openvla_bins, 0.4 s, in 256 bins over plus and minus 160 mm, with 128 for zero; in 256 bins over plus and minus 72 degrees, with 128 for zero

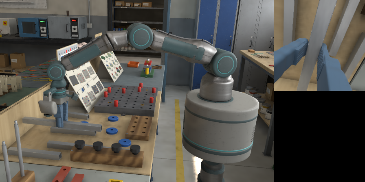R -344 149 1169, -3 95 31, -18 30 -94, 24. Base. Camera 598, 2 -95 -31

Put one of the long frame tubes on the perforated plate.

171 81 170 128 154 136 38 128 128 128
